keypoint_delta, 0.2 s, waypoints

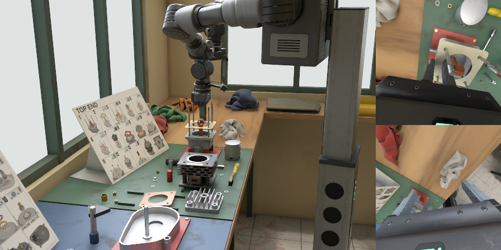R 117 346 1998, 0 100 0, 82 0 57, 110. L 56 484 1743, 1 100 4, -23 4 -97, 18. Base. Camera 1435, 0 28 96, 100 1 0

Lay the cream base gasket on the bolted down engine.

R500500500 L500500500497501490502500510 B500500500
